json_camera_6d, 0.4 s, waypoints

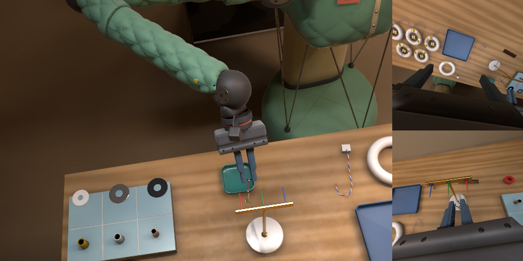R 121 106 1056, 21 94 28, -97 22 -1, 13. L 484 58 806, 13 48 87, -97 22 3, 110. Camera 2025, -13 -48 -87
{"right": {"position": [0.121, 0.106, 1.056], "rotation": [0.072, 0.269, -0.961, -0.975, 0.224, -0.010], "gripper": 0.013}, "left": {"position": [0.484, 0.058, 0.806], "rotation": [0.182, 0.848, -0.498, -0.974, 0.224, 0.026], "gripper": 0.110}}

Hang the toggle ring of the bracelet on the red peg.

{"right": {"position": [0.096, 0.114, 1.056], "rotation": [-0.016, 0.254, -0.967, -0.985, 0.163, 0.059], "gripper": 0.011}, "left": {"position": [0.484, 0.058, 0.806], "rotation": [0.182, 0.847, -0.499, -0.974, 0.224, 0.025], "gripper": 0.110}}
